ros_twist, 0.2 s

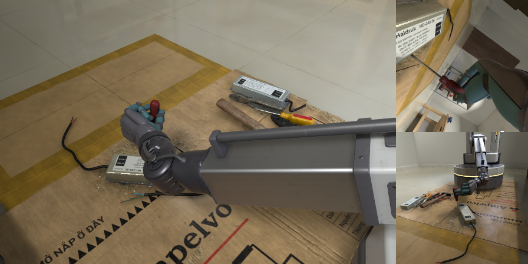R 808 96 174, 49 -86 -15, 87 50 -1, 17, tips 12 23 126, 21 56 121, 1 55 124, -8 29 64, -17 31 57. Camera 325 434 655, 51 -53 -68, -72 -69 0

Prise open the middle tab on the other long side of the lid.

twist: {linear: {x: -0.004, y: 0.003, z: -0.021}, angular: {x: -0.04, y: -0.04, z: 0.00}}
gripper: {position: 0.003}
thumb: {thumb_x: 0.000, thumb_y: 0.000, thumb_z: 0.000}
index: {index_x: 0.000, index_y: 0.000, index_z: 0.000}
middle: {middle_x: 0.000, middle_y: 0.000, middle_z: 0.000}
ring: {ring_x: 0.000, ring_y: 0.000, ring_z: 0.000}
little: {little_x: 0.000, little_y: 0.000, little_z: 0.000}
